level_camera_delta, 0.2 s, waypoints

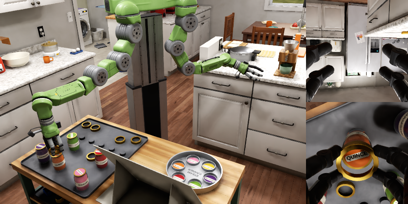R -504 763 1026, 0 100 0, -62 0 78, 39, tips 19 -27 145, 18 29 146, -18 28 146, -18 -27 145. L 692 716 1704, 86 35 -37, 40 0 92, 67, tips 18 42 147, 18 -42 147, -18 -42 147, -18 42 147. Base. Camera 883, -2 46 89, 100 5 0

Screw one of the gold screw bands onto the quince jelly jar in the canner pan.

R500510500500500500485t499529488i501458480m501458480r501540481 L500500500500500500501t500501500i500500500m500500500r500500500 B500500500
